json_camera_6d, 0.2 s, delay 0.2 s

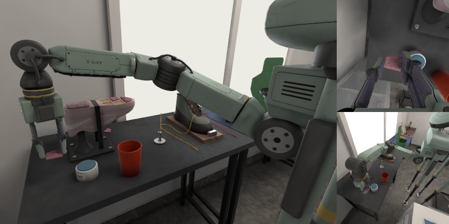R -322 100 496, -4 94 35, 73 -21 65, 35. Base. Camera 383, 3 -94 -34
{"arm": {"position": [-0.322, 0.100, 0.496], "rotation": [-0.682, -0.281, 0.675, 0.730, -0.214, 0.649], "gripper": 0.035}, "base": [0.000, 0.000, 0.000]}

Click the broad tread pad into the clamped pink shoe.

{"arm": {"position": [-0.304, 0.040, 0.497], "rotation": [-0.865, -0.211, 0.454, 0.499, -0.286, 0.818], "gripper": 0.026}, "base": [0.000, 0.000, 0.000]}
